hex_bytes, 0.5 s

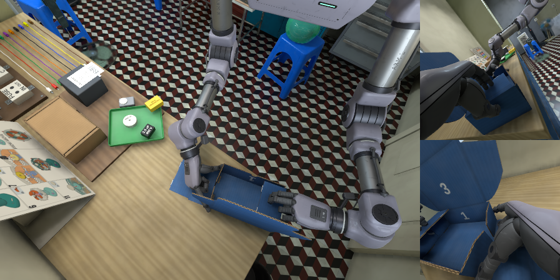R 60 682 159, 77 56 -30, -40 6 -92, 96, tips 9 -32 112, 28 121 117, 5 40 64, -11 38 58, -27 36 57. L 251 630 105, -48 86 17, 81 51 -30, 46, tips 15 -17 124, 23 -78 125, 5 -77 125, -11 -40 66, -27 -38 60. Base. Camera 1506, 5 89 45, 100 -6 0

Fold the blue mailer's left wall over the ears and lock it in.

80080080080080080002D8008008008008008008008008008008008008008008008067F48B93A480A83F845800800800800800800800800800800800800800800800800800800
